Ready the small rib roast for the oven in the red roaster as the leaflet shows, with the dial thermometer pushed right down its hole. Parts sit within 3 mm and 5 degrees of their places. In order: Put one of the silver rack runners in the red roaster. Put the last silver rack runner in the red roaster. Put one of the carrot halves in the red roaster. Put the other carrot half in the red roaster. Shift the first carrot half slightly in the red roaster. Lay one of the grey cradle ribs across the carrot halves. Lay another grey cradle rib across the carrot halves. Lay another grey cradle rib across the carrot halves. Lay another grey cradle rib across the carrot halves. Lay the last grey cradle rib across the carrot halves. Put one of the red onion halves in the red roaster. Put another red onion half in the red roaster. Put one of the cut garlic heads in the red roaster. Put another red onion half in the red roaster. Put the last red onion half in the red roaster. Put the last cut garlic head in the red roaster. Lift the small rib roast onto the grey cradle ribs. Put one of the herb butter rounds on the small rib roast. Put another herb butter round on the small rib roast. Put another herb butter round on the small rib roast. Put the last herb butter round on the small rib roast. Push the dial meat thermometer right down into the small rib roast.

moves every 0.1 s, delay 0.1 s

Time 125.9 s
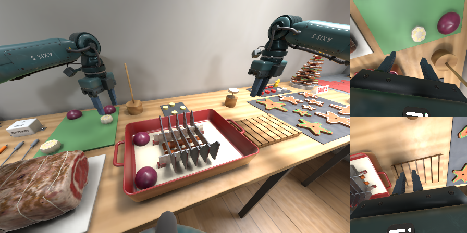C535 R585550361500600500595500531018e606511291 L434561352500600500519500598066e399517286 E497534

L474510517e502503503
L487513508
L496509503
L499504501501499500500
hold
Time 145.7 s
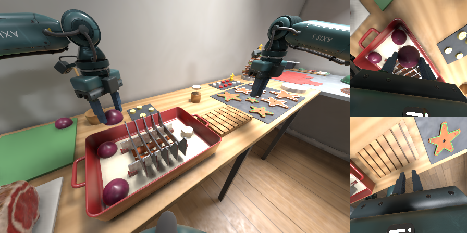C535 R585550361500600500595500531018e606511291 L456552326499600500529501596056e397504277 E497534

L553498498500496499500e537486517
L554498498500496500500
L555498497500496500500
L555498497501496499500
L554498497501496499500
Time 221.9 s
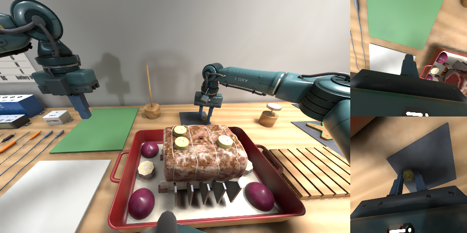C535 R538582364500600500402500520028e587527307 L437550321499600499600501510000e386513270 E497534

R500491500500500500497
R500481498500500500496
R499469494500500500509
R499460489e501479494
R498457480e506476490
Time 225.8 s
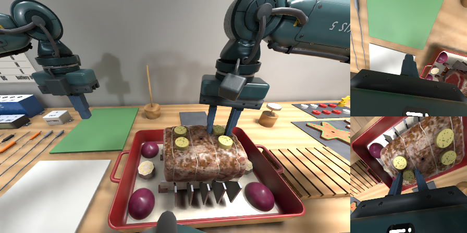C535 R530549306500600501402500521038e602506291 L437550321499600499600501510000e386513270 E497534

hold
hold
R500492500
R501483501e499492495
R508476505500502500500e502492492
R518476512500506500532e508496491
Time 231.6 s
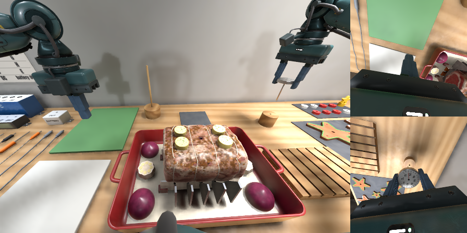C535 R602536355501600501456500590050e610511287 L437550321499600499600501510000e386513270 E497534

R456488471499499501500e504482482
R455494470e504487485
R455495470e502491489
R455495470e500492492
R454495469
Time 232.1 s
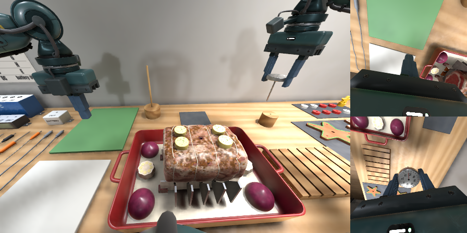C535 R579530340501600501455500589050e612502278 L437550321499600499600501510000e386513270 E497534

R454495469499499501500
R454495470
R453495470e488486499
R453495470500499501500e485484499
R454494470e483484500
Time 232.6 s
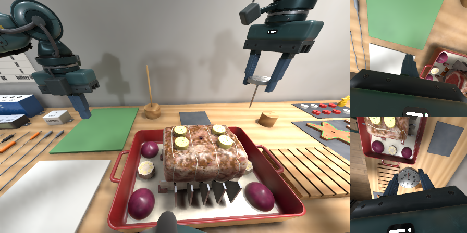C535 R555527324501600500454500589050e608496277 L437550321499600499600501510000e386513270 E497534

R454494470e481483502
R454495470499499501500e478483502
R454495470e475482501
R455495471
R457496473
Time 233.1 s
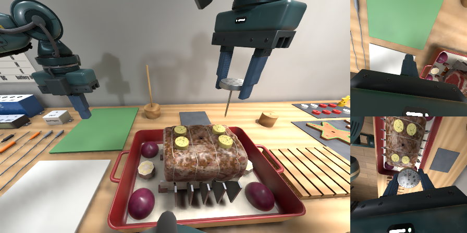C535 R530523308500600500453500588050e597487277 L437550321499600499600501510000e386513270 E497534

R470503480
R484510489500499500500
R494509496
R497504499
hold
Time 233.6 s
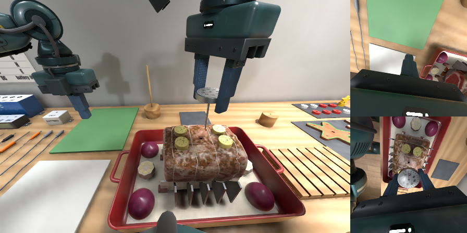C535 R519526300500600501452500588050e589483278 L437550321499600499600501510000e386513270 E497534

hold
hold
R499504500501500502500
R498508500503499504500
R499511500
R500511500
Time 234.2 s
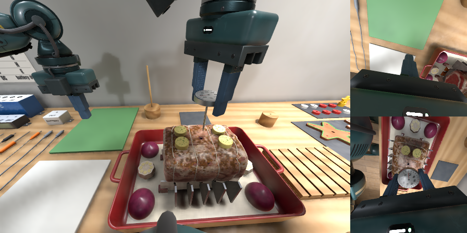C535 R518527300497600502451497587050e591484278 L437550321499600499600501510000e386513270 E497534

R500511501
R500511501
R500511500
R500510500
R500506500
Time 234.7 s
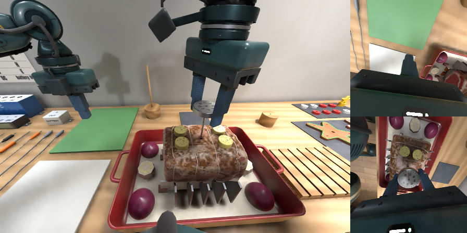C535 R518534300497600503451496587050e592486279 L437550321499600499600501510000e386513270 E497534

hold
hold
R500506500
R500513500
R500517500
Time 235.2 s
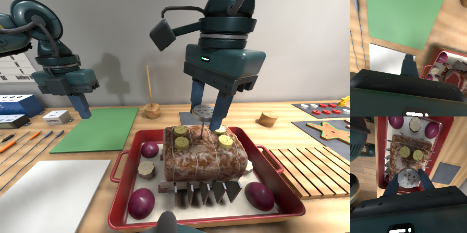C535 R518536300497600503451496587050e592486280 L437550321499600499600501510000e386513270 E497534

R500517500
R500519500
R500521500
R500518500
R500513500
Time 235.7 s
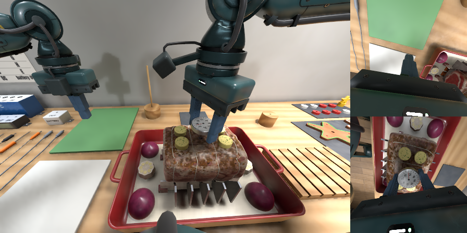C535 R518544300497600503451495587050e593489282 L437550321499600499600501510000e386513270 E497534

R500508500
hold
hold
R500504500
R500501500499500500514
hold
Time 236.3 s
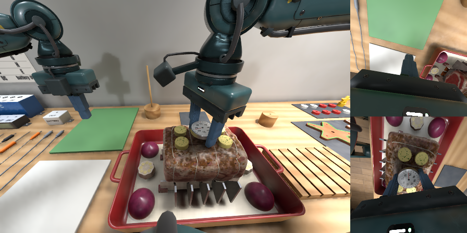C535 R518546300497600504451495587050e593489283 L437550321499600499600501510000e386513270 E497534

hold
R500499500
hold
hold
hold
R500491500 L500500500500500500540
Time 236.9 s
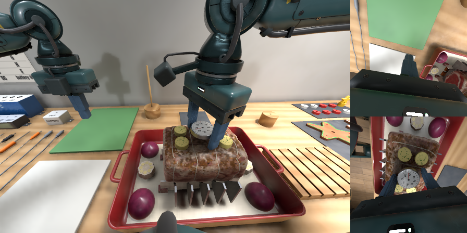C535 R518547300497600503451496587064e593489283 L437549321499600499600501510000e386513270 E497534

R500480500e499493493 L500500500500500500540
R502466500e499490489 L500500500500500500540
R506457499e500491488 L500500500500500500540
R518457499e510496486 L500500500500500500539
R532463498e521501483 L500500500
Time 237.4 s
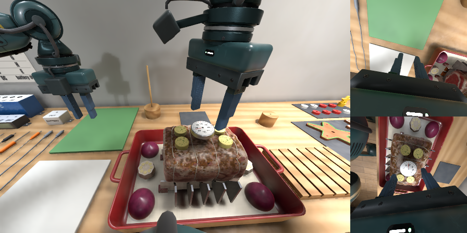C535 R520531300496600503451496587064e593486279 L437549321499600499600501510035e386513270 E497534

R543472497
R548479496
R549484497
R547485497501500499500e528515482
R537489497e520511485
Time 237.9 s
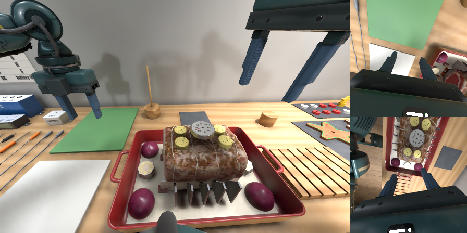C535 R543518299496600503451496587064e608491271 L437550321499600499600501510060e386513270 E497534

R525492498e512507491
R512496500e505503496
R505499501
R501500500
hold
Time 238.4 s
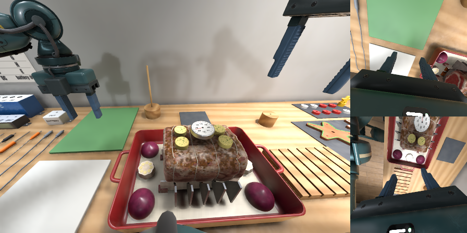C535 R553515298497600503451495587064e614495266 L437550321499600499600501510060e386513270 E497534

hold
hold
hold
hold
hold
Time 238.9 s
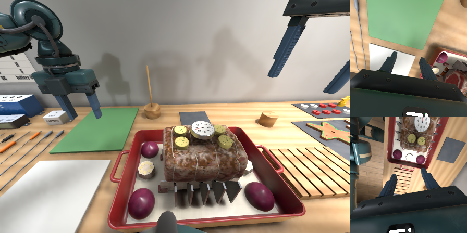C535 R553515298497600503451496587064e614495266 L437549321499600499600501510060e386513270 E497534

hold
hold
hold
hold
hold
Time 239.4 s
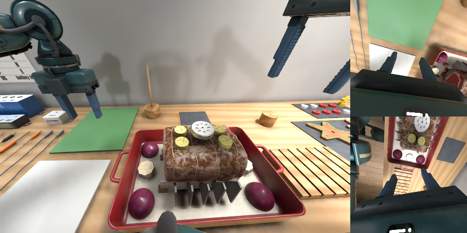C535 R553515298497600503451496587064e614495266 L437549321499600499600501510060e386513270 E497534

done
